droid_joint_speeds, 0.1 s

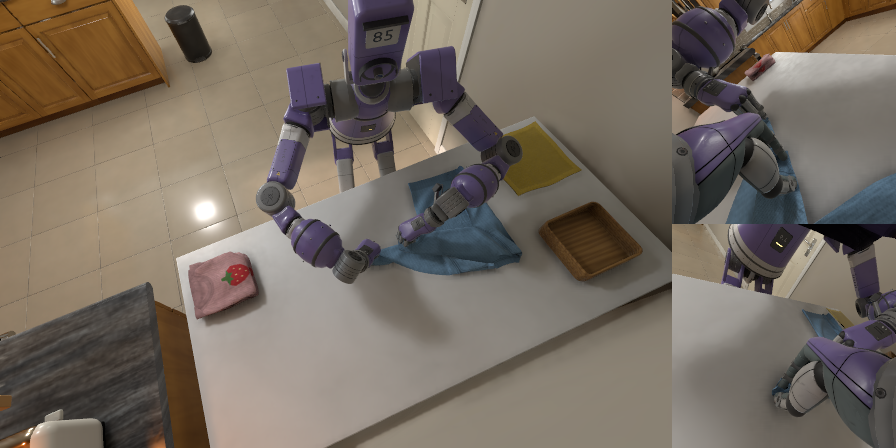R joints 104 31 -80 75 112 -90 -96, 487 -91 814, 0 0 -100, -76 65 0, 0, tips 15 36 123, 16 56 124, 7 44 68, -10 40 60. L joints 76 44 -53 115 77 -70 -26, 437 63 816, 1 0 -100, -14 99 0, 15, tips 15 -26 124, 15 -67 125, 6 -44 73, -10 -40 66. Torso joints 354. Base. Camera 888 -149 1833, -47 -2 -88, 13 99 -9

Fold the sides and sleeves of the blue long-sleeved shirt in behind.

[0.00, 0.00, 0.00, 0.01, 0.00, 0.00, 0.01, 0.99, 0.000, 0.000, 0.000, -0.011, 0.010, 0.001, -0.010, 0.001, 0.012, 0.000, 0.000, 0.012, 0.00, 0.00, 0.00, 0.01, 0.00, 0.00, 0.00, 0.96, -0.001, -0.065, -0.018, 0.009, 0.065, -0.018, 0.003, 0.001, -0.013, 0.000, 0.005, -0.028, 0.000, 0.000, 0.000, 0.00]
